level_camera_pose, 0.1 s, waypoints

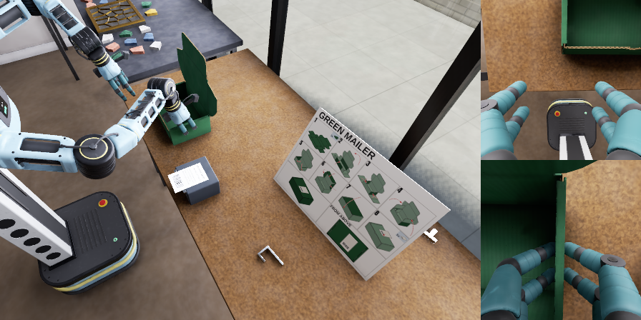R -201 788 764, 23 96 14, 51 0 -86, 3, tips 19 -10 128, 19 9 128, -19 8 128, -19 -11 128. L -457 711 910, 23 97 13, 48 0 -88, 83, tips 19 50 131, 19 -50 131, -19 -50 131, -19 51 131. Base. Camera 1629, 0 79 61, 100 1 0
R450697441523596514551500414003t500500500i500500500m500500500r500500500 L386678478523597513548500412083t500500500i500500500m500500500r500500500 B500500500

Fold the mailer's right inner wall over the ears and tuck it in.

R457697442524596514551500414000t500520489i500472480m500473482r500522488 L386678478523596513548500412084
